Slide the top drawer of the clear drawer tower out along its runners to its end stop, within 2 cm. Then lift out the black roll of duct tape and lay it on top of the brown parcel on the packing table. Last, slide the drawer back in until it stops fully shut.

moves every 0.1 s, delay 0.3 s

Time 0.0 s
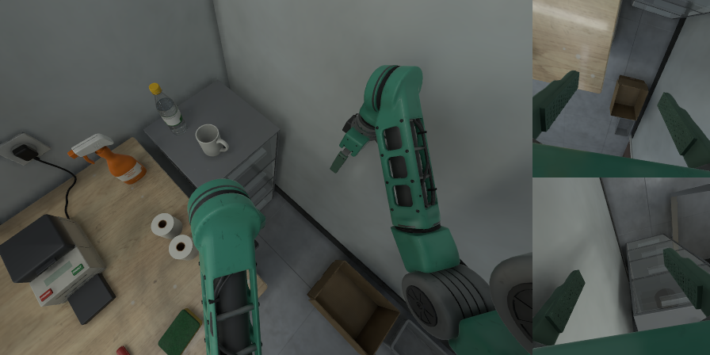C566 R558636327500600500429500429104e576604239 L485631266500600500571500571104e491599178 E455566

hold
E507500
E525498
E552497
E583495
E612493
E637491
E656490
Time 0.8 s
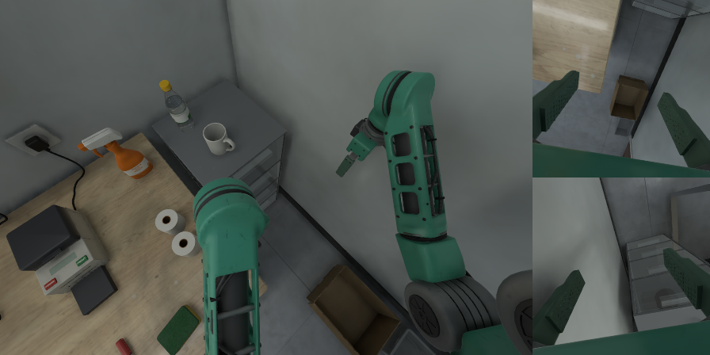C566 R565636321500600500424500435104e576604233 L488631267500600500576500565104e487599178 E459566

E668490
E673490
E668490
E657490
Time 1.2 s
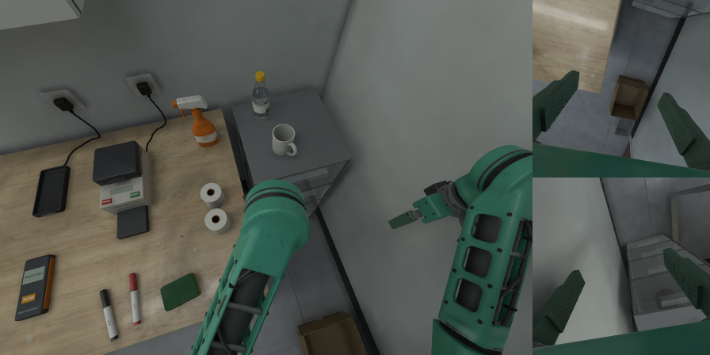C564 R598637277500600500402500481104e565605195 L505631268500600500598500519104e460600191 E489564

E639491
E615493
E585495
E552497
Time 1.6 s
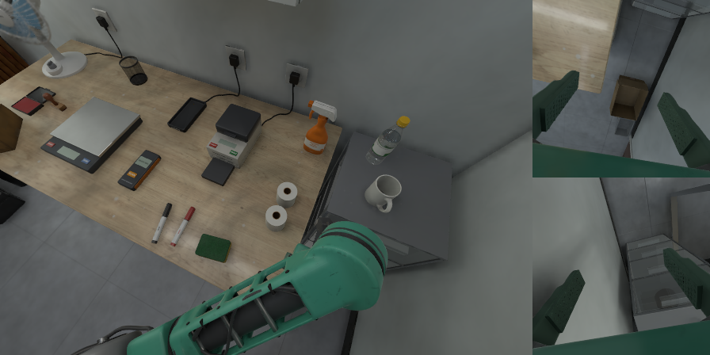C561 R602637202500600500413500549104e523605160 L525632255500600500587500451104e441600226 E529562

hold
hold
hold
hold
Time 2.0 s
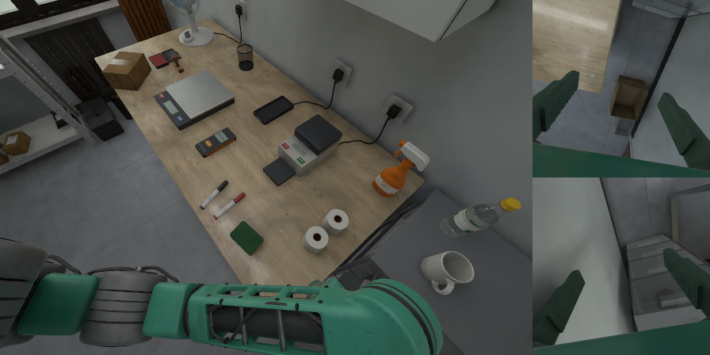C560 R580638162500600500440500580104e491606156 L531632243500600500560500420104e443601249 E553560

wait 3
B501503494
B503507482
B505513467
B508519453
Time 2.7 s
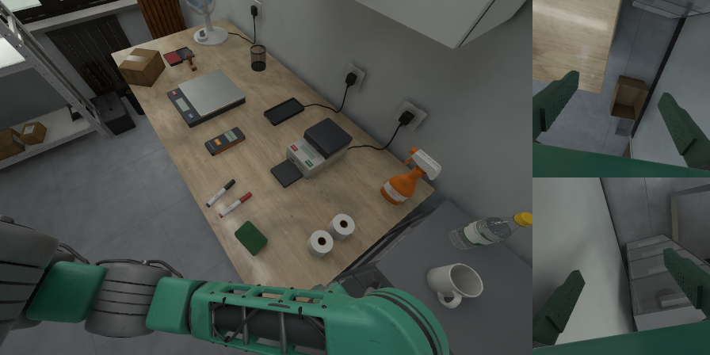C560 R578638159500600500443500582104e489606156 L532632241500600500557500418104e443601251 E555560

B510524442
B512528432
B513530427
B514531422
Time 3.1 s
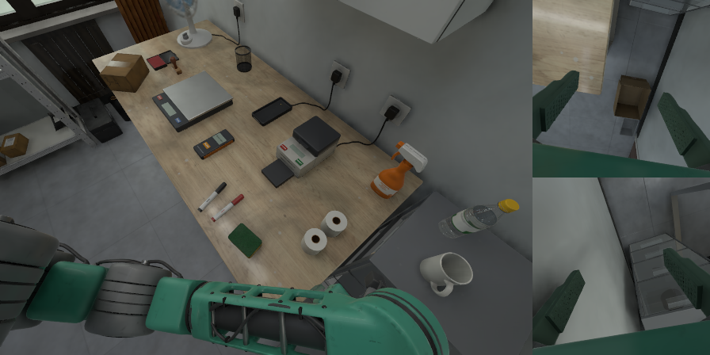C560 R578638159500600500443500582104e488606157 L532632241500600500557500418104e443601252 E555560

B514531423
B514530424
B513528430
B511525437
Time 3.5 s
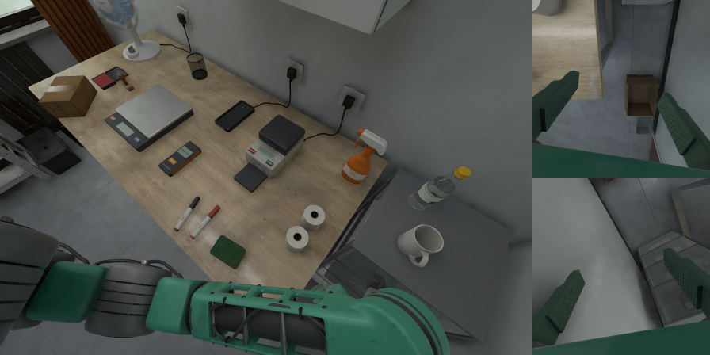C560 R578638159500600500443500582104e489606156 L532632241500600500557500418104e443601251 E555560

B509521448
B506516461
B504510476
B502504489
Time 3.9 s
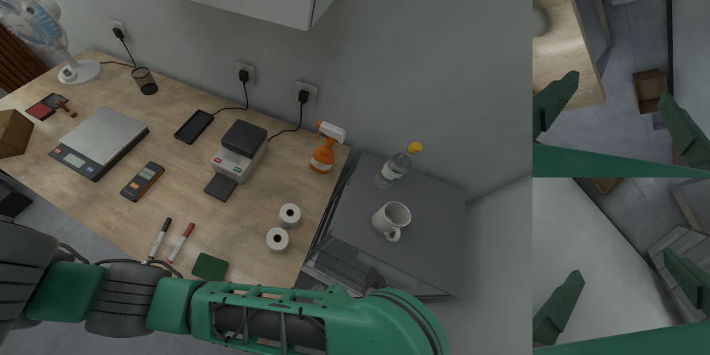C560 R578638159500600500443500582104e488606156 L532632241500600500557500418104e443601251 E555560

B502499491
B503496481
B506493466
B509491452
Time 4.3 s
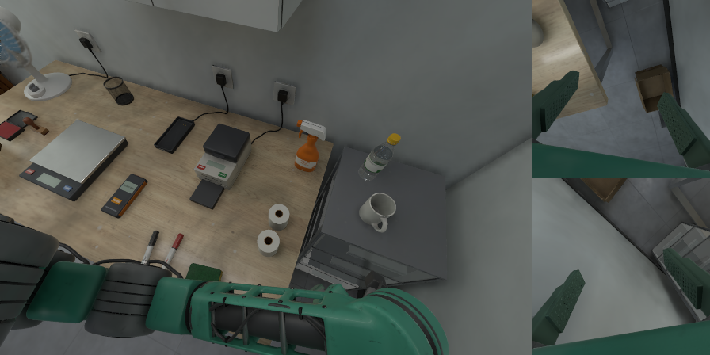C560 R578638159500600500443500582104e489606156 L532632242500600500557500418104e443601251 E555560

B512489440
B513487432
B514486426
B515485421
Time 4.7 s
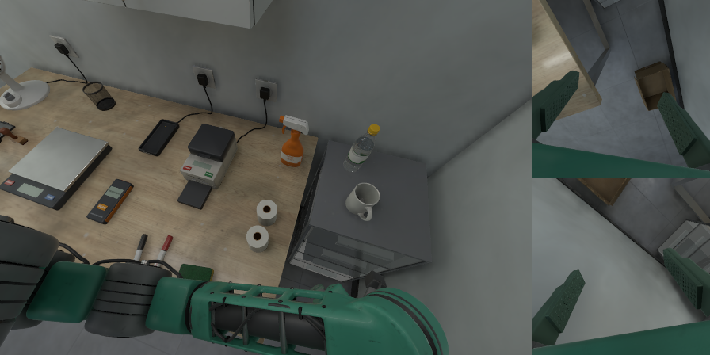C560 R578638159500600500443500582104e489606156 L532632241500600500557500418104e443601251 E555560

B515485422
B514486425
B513487432
B512489439
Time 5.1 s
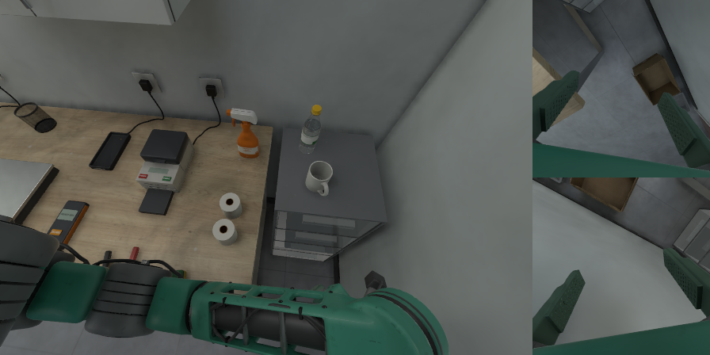C560 R578638159500600500443500582104e488606157 L532632241500600500557500418104e443601251 E555560

B509491451
B507493463
B504496477
hold
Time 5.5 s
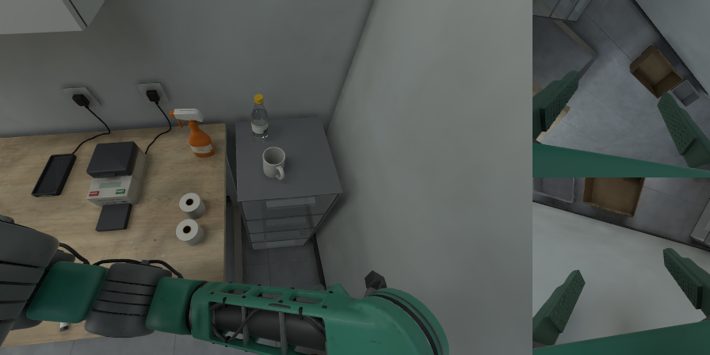C560 R578638159500600500443500582104e488606157 L532632241500600500557500418104e443601251 E555560

hold
hold
hold
hold
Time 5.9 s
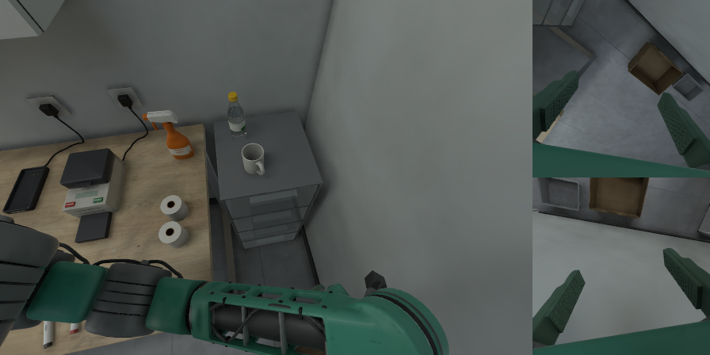C560 R578638159500600500443500582104e488606157 L532632241500600500557500418104e443601251 E555560

hold
R499504509501496498460 L496500505500497500500
R498508520501491496460 L491500510500494500500
R495515537502484492460 L484500518500490500500
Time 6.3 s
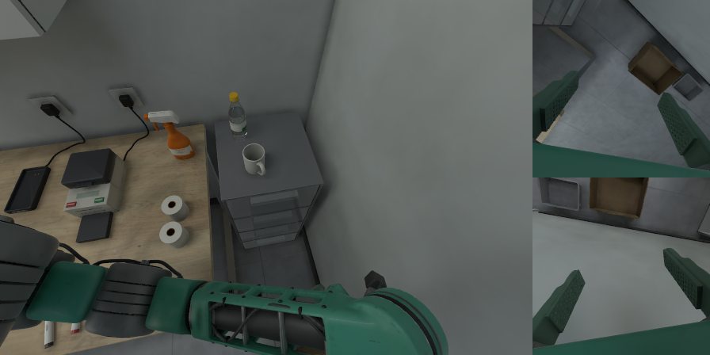C560 R578638159500600500443500582104e489606156 L532632241500600500557500418104e443601251 E555560

R492519548503480490500 L479500524500486500500
R489522557503475488500 L475500529500483500500
R487523561503473486460 L473500532500481500500
R485523563503473485460 L472500533500481500500
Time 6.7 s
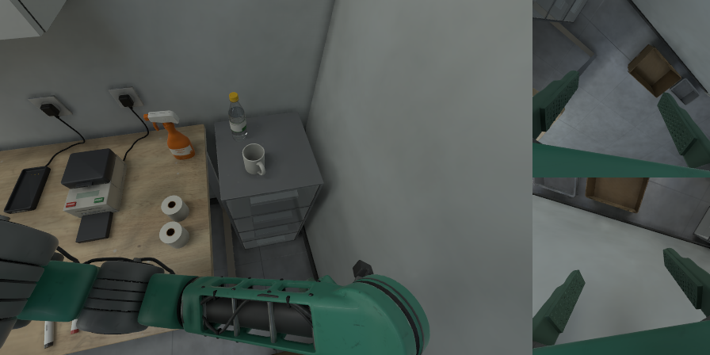C560 R577642169507600502432503573103e485610156 L528632246500600500564500423104e440601252 E555560

R483523563503473485460 L472500533500481501500
R482521563503474484500 L472501532500481501500
R481521563503474483500 L472500532500481501500
R479521564504474483500e495503482 L473500531501482500500e482507497
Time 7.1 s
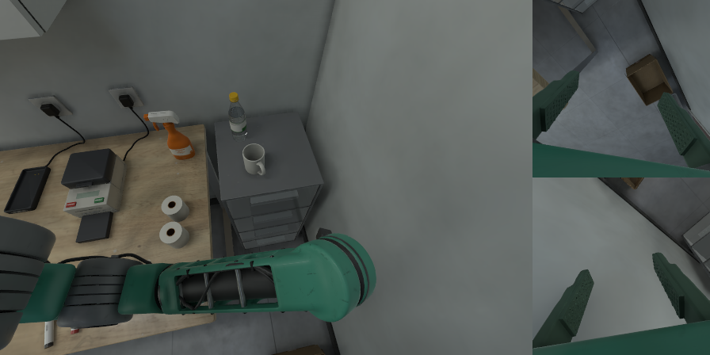C560 R572651192523597510412516545072e476618150 L517632259501600500582499442104e430602254 E555560

R478521563505475483500e500500485 L476500528501484500500e486507496
R477521562506476482500 L482501522500487500500
R475521563507476481500 L487500516500491501500
R473521563508476481500 L493500508
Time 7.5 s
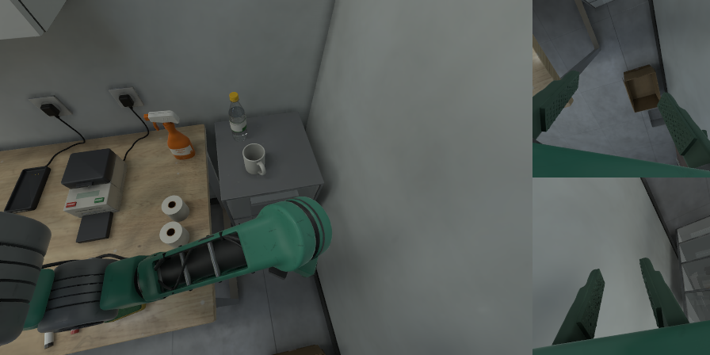C560 R564658217537590524407535514045e472620140 L507631271500600500593500464104e421603253 E555560

R473519563509477481500 L498500503
R471519562510477481500
R468519561511476482500 L499500500500500500500
R467518560512475482500 L500500500
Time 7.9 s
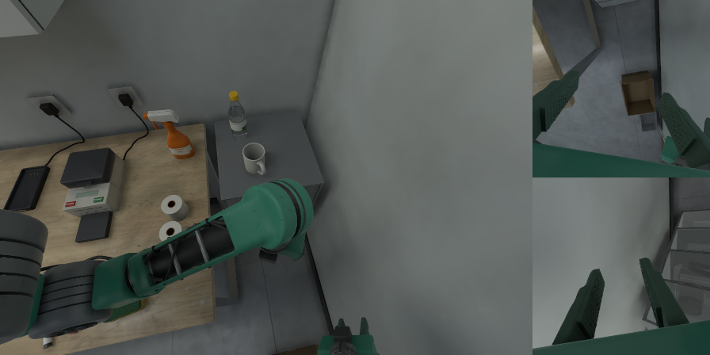C560 R554666242547576545418557490045e476622132 L502631276500600500597500474104e418603252 E555560

R465517560512475482500
R463516560512475483500
R463515558512476484500
R474510542509482488500
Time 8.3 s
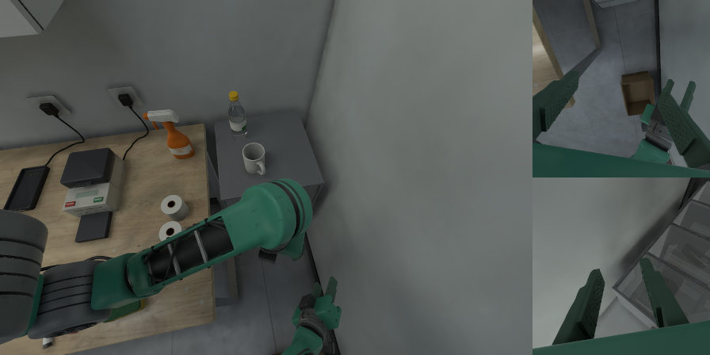C560 R542673265545556570440577477045e482626132 L502631276500600500597500474104e418603252 E555560

R485506523505489493500
R493503511502493496500
R493504509502494497500
R494502511502495497500
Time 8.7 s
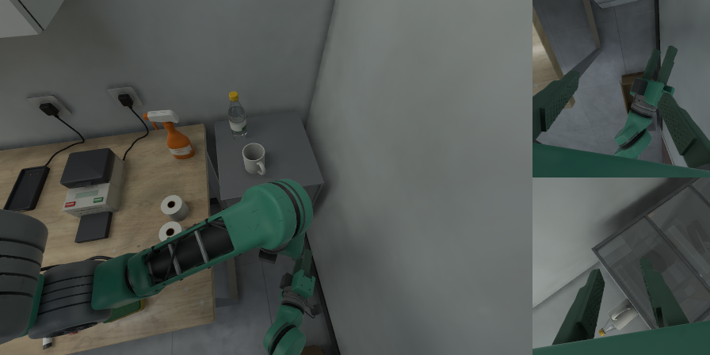C560 R530677285532538587463589475045e487631140 L502631276500600500597500474104e418603252 E555560

R494503511502496498500e503495509
R494505511502496498500
R493504510502495497500
R493502510502495497500
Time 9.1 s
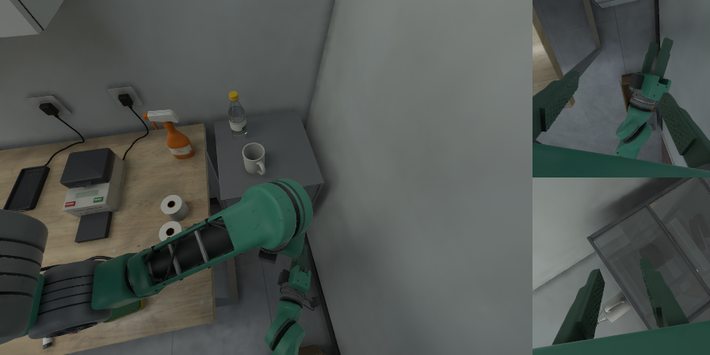C560 R527678289527534590468591475045e488631143 L502631276500600500597500474104e418603252 E555560

R493500509502495497500
R493502509501494498500
R489503517503490496500
R482503529505484493500e506469528 Le501503500
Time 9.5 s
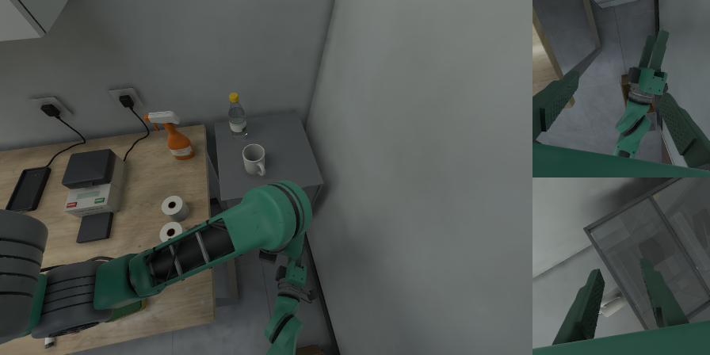C560 R525681293524531592473593476045e489631147 L502633276500600500597500474104e418604252 E555560

R474508538506479491500
R470508543506476491500
R474505541506477491500
R481504533504480493500
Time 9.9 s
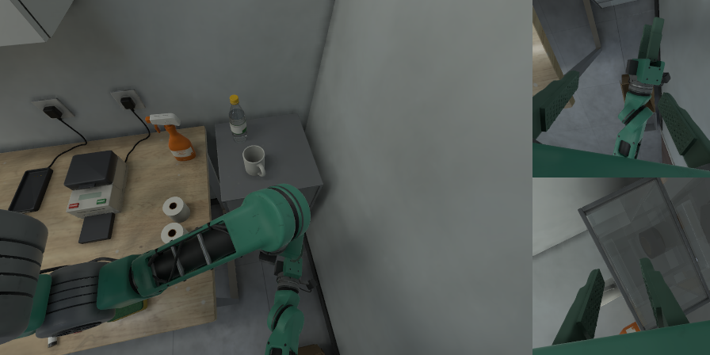C560 R520683301512525596484596477045e491623157 L502634276500600500597500474104e418606252 E555560

R488503523503486495500
R493502512501492497500
hold
hold
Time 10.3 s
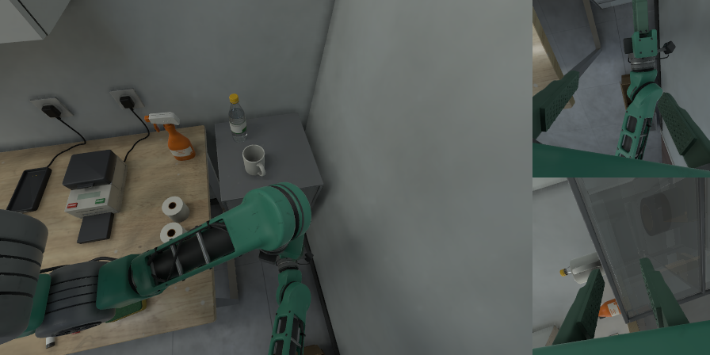C560 R511685315487517598500598482045e497622175 L502634276500600500597500474104e418606252 E555560

hold
hold
hold
R499499507
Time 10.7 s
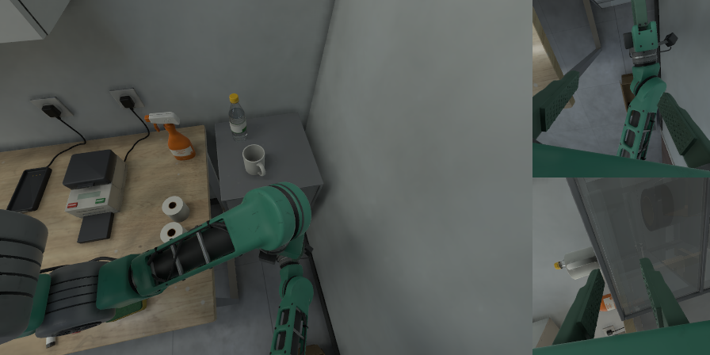C560 R510685317483517597503598483045e498621181 L502634276500600500597500474104e418606252 E555560

R498499515
R496499526
R495500531
R495500530
R496499526500500500460
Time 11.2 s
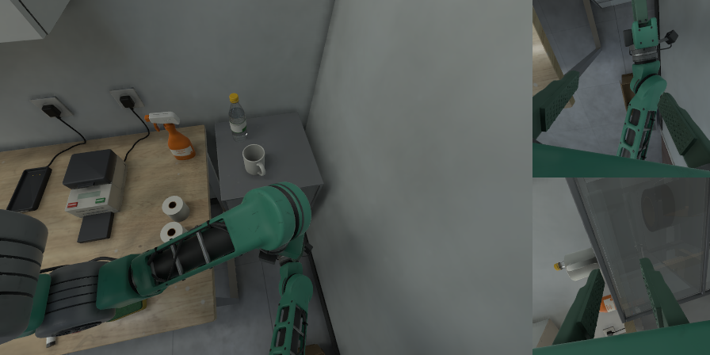C560 R509685320483517597503599483045e499621183 L502634276500600500597500474104e418606252 E555560

R496500520500500500460
R497500516499500500460
R498501510
R499500504500500500460
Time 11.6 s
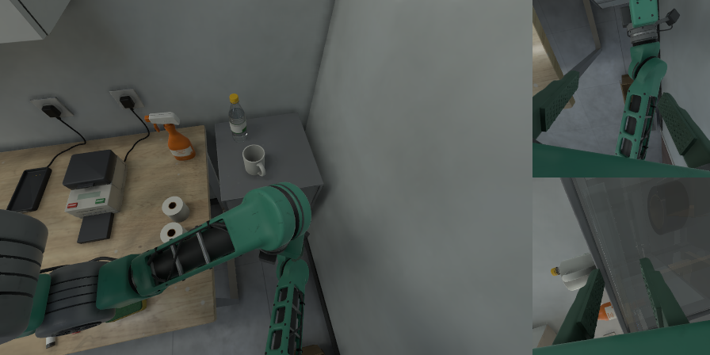C560 R508685331483517597503599483045e500620194 L502634276500600500597500474104e418606252 E555560

R500501500500500500464
hold
R500501499
hold
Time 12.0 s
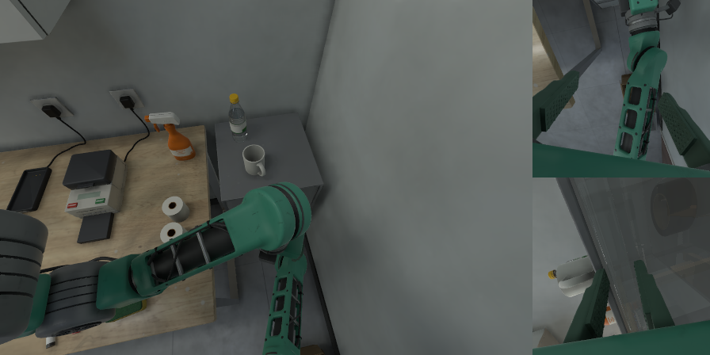C560 R507685336483517597503599483027e501618199 L502634276500600500597500474104e418606252 E555560

hold
hold
R502501491
R503501481
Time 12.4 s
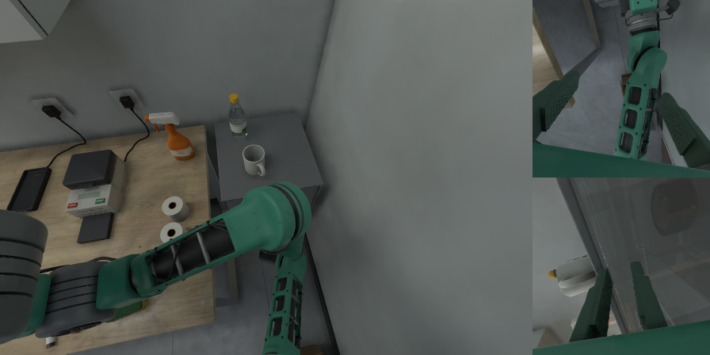C560 R507685336483517597503599483025e501618199 L502634276500600500597500474104e418606252 E555560

R506501466
R509501453
R510501445
R510501443
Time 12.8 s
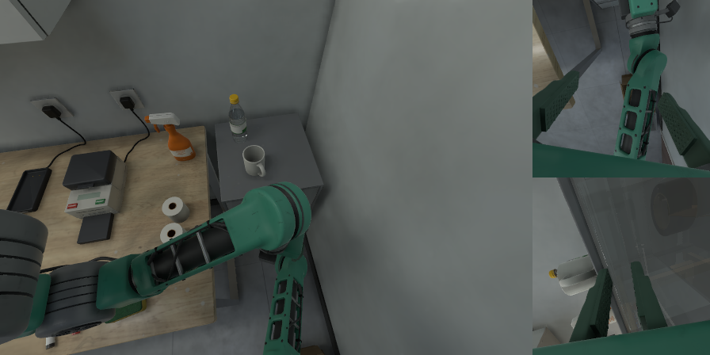C560 R507685333483517597503599483025e501619196 L502634277500600500597500474104e418606251 E555560

R510501442
R511500442
R511500442
R510500442
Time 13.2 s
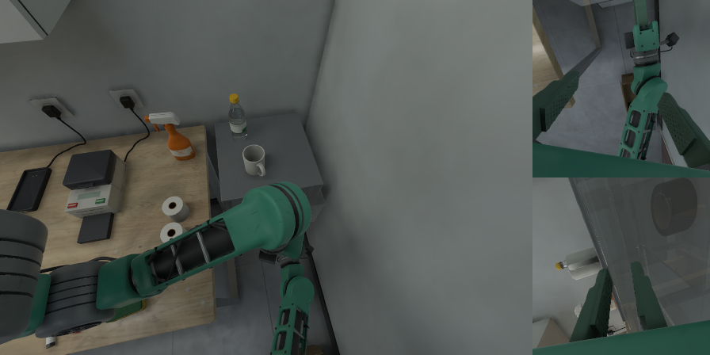C560 R511685315483517597503599483025e498622177 L502634276500600500597500474104e418606252 E555560

R510500442
R510500443
R510500446
R509500451
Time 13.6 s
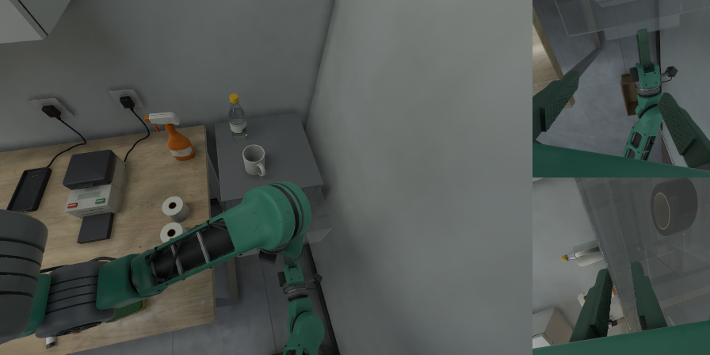C560 R515685292482517597503599484024e493621159 L502634276500600500597500474104e418606252 E555560

R507500462
R505500472e489489492 Le500501500
R503500479
R503500482
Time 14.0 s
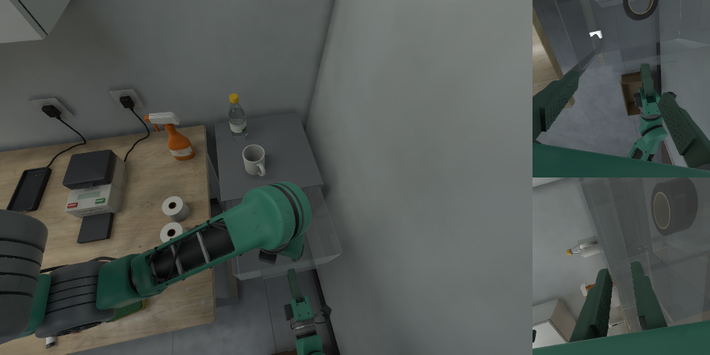C560 R518685272482517597503599484024e485618148 L502634276500600500597500474104e418606252 E555560

R503500484
R502500485
R501500490
hold
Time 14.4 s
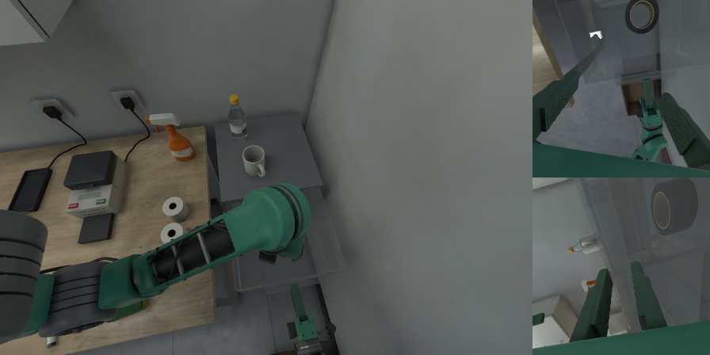C560 R520686262482517597503599484024e481617146 L502635276500600500597500474104e418607252 E555560

hold
hold
hold
R501500495499501500520 L501508501500500500460
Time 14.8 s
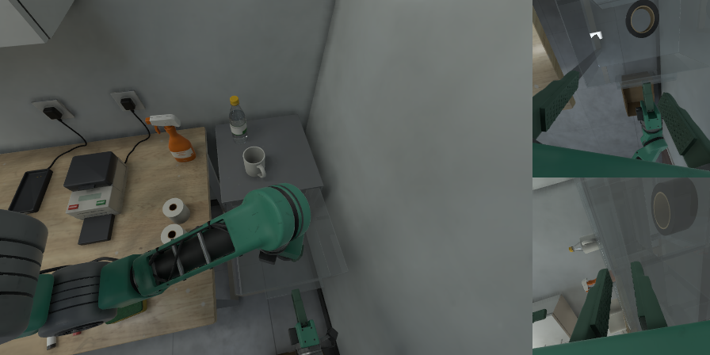C560 R520686260482517597503599484024e480616145 L502634277500600500597500474104e418607251 E555560

R500500499 L503516507500500500460
R500500500 L505529515500500500460
L506536523e508521501
L507544529
R500500500 L508547531500500500460
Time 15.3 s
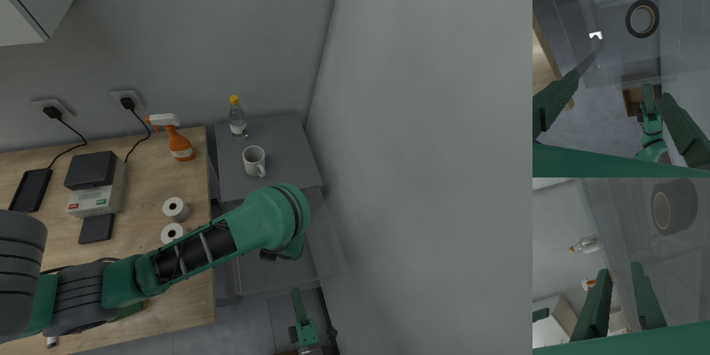C560 R520686261482517597503599484024e481616145 L502637278500600500597500474104e419609252 E555560

R501499493 L509549532500500499465
R503499485500500499500e495493500 L508548531
R506497479500500497500e490492498 L507550529e505513502
R508493478500501493500e487491497 L506552526501500500500
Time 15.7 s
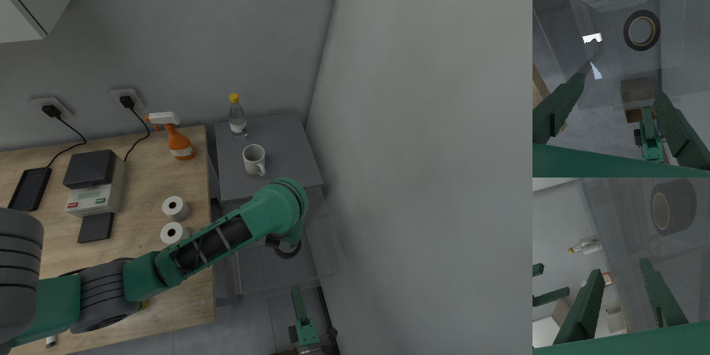C560 R520685261483517597503598483045e480615145 L505652288499600499597501474085e422617253 E555560

R511486485501501488500 L505555520
R511482494501502484500e493494497 L503555513e504517502
R512479500501502481500 L502554506
R511479501500502480500 L501551503
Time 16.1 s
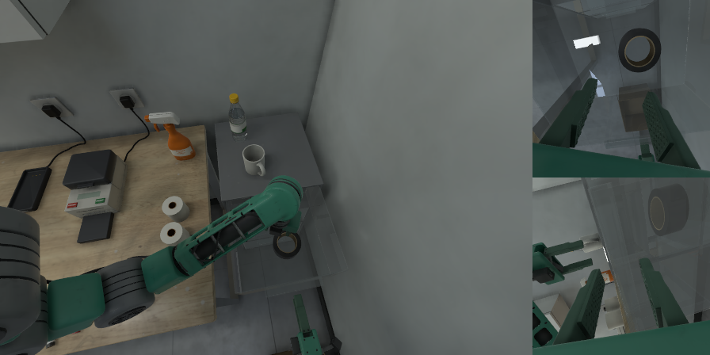C560 R522683254484518597507598483045e476613144 L508672300500600499597500474058e426623255 E555560

R511479501500502481500 L500540500
R514479502500503481500 L499529499
R522473504498506483500 L500515500
R531466506496509485500 L500505500
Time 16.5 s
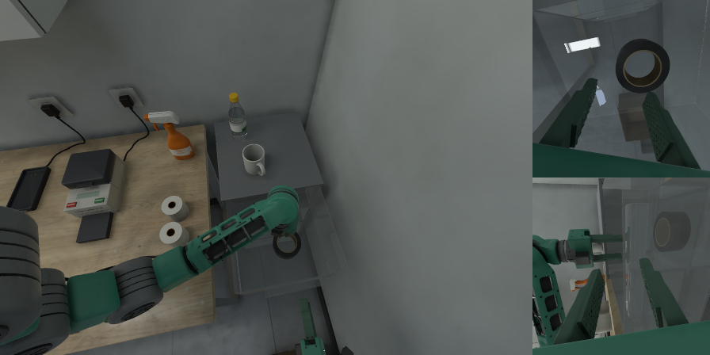C560 R527675252491521597530594483045e471611140 L509692303499600500597500474058e428627256 E555560

R539461508495511486500
R542461508494511486500
R541463508494511487500
R538465507494511488500
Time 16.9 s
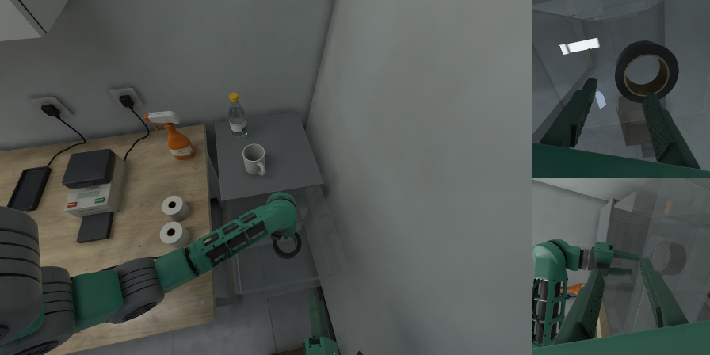C560 R535665253503524597549584477045e466612135 L509700303500600500597500474058e428628256 E555560

R529472505496509491500
R520480503497506494500
R510491502498503497500
R504497501
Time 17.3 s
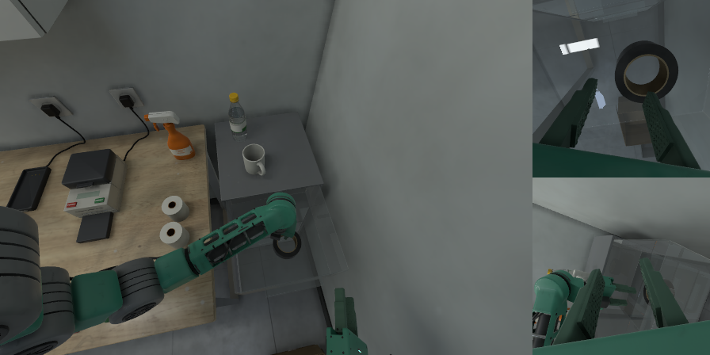C560 R550650256522530593559572463045e468612135 L509700303500600500597500474058e428628256 E555560

hold
hold
hold
R500500500 L500507500
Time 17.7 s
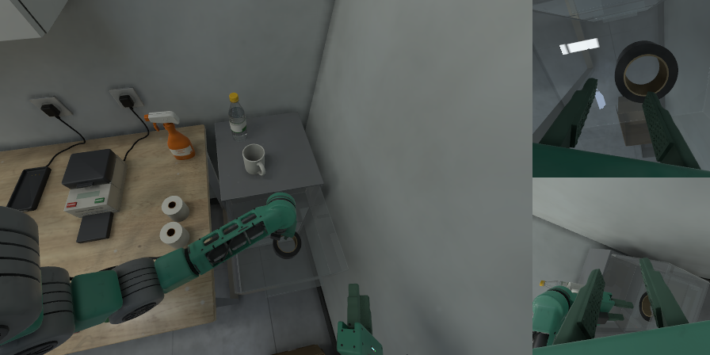C560 R556645257529531591561567458045e469612136 L509700303500600500597500474058e428628256 E555560

L500516500
L499528500
L499536500
L499540500
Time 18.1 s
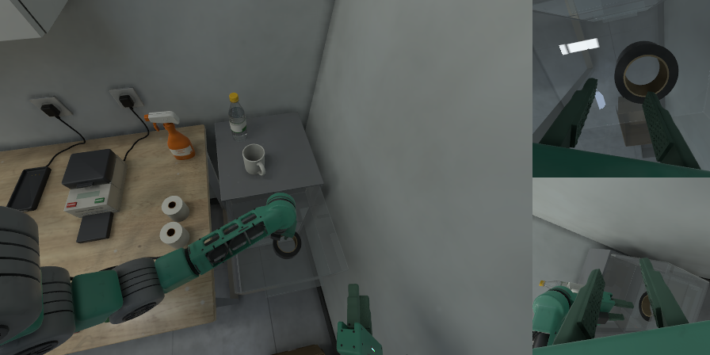C560 R556645257529531591561567458045e469612136 L509701303500600500597500474058e428628256 E555560

L500537500
L500533500
L500531500500500500460
L500526500500500500460
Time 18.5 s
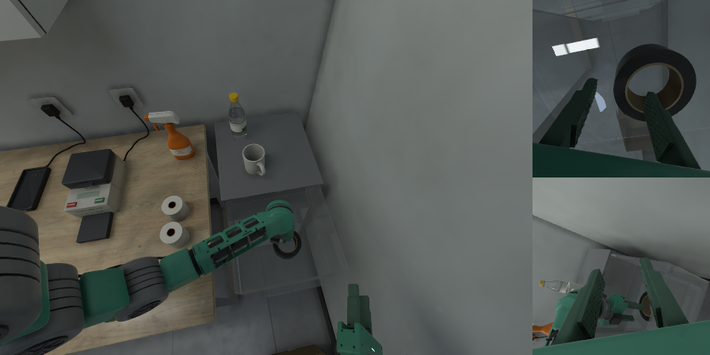C560 R556645257529531591561567457045e469612136 L509715303500600500597500474058e429630257 E555560

L500521500500500499460
L500512500
L499505500500500500460
L500500500501500500460
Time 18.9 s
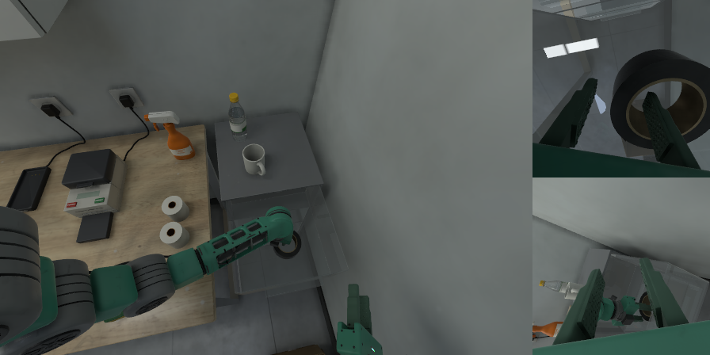C560 R556645257529531591561567458045e469612136 L509726303499600500597501474058e432631258 E555560

L501499500501500500460
hold
L500500500
hold
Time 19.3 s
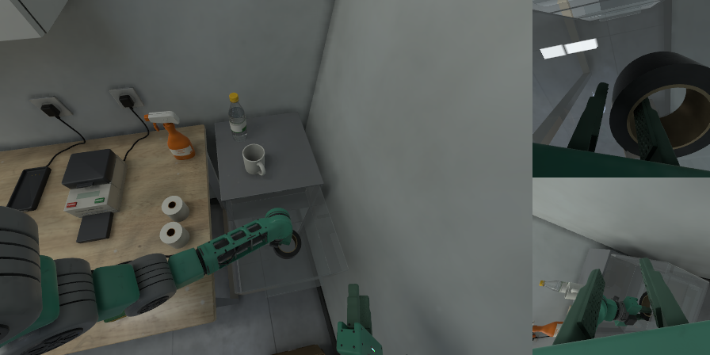C560 R556645257529531591561567458045e469612136 L509728303500600500597500474028e433631258 E555560

hold
hold
L500491500
L500481500
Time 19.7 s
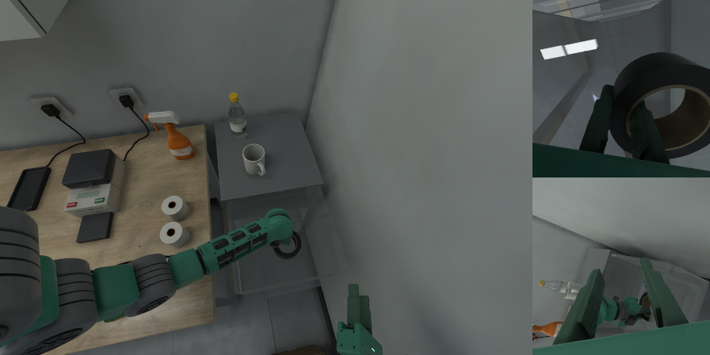C560 R556645257529531591561567458045e469612136 L509728303500600500597500474021e432631258 E555560

L501466500
L501456501
L501448501
L501446500499500500500
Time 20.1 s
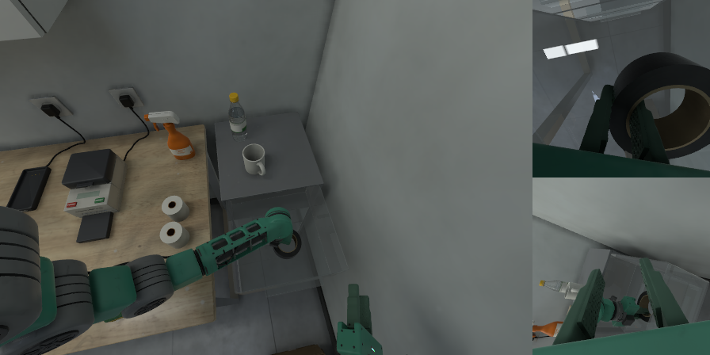C560 R556645257529531591561567458045e469612136 L508724303500600501597500474021e431631258 E555560

L501442500
L500441500
L500438500
L500439499
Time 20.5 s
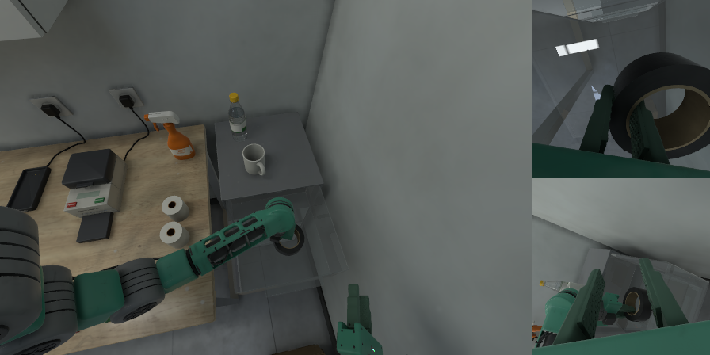C560 R556645257529531591561567458045e469612136 L509704303500600500597500474020e428629256 E555560

L499439497
L498439493
L495441489e499488499
L494442485
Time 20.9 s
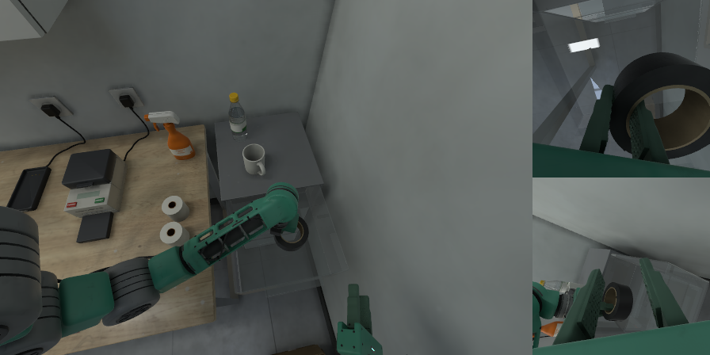C560 R556645257529531591561567458045e469612136 L508681303500600500597500474020e427625255 E555560

L493445483
L494449483
L495460486
L496471490
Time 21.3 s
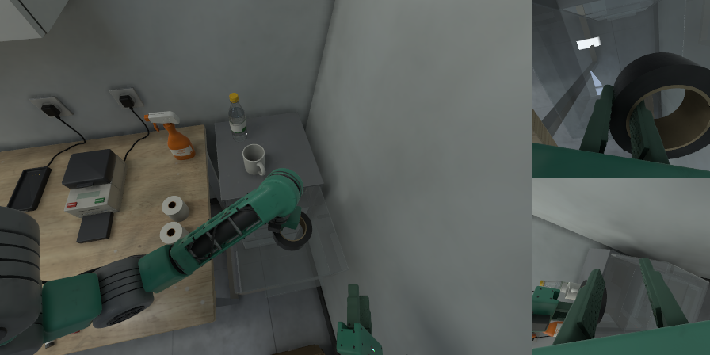C560 R556645257529531591561567458045e469612136 L506659298500600500597500474020e426620255 E555560

L498484495e497488498
Re499504499 Le498493499
hold
hold
